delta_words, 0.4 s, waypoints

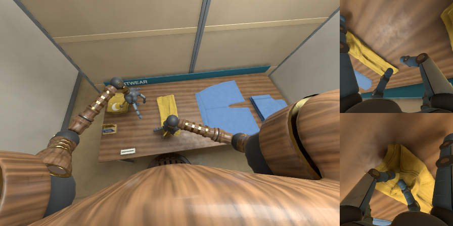R 10 948 328, -2 98 17, -16 -17 97, 16, tips 0 -17 177, 143 0 160, 0 19 178, -144 0 160. L -252 840 521, 33 94 5, -93 34 -15, 35, tips 0 27 179, 146 0 157, 0 -27 179, -145 0 158. Base. Camera 969, 0 89 45, 100 0 0

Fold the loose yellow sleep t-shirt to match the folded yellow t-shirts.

R down 2 tipaway 0 open 13t500492503i503500497m500504501r496500497 L right 0 tipaway 0t500499500i500500500m500500500r500500500 B500500500
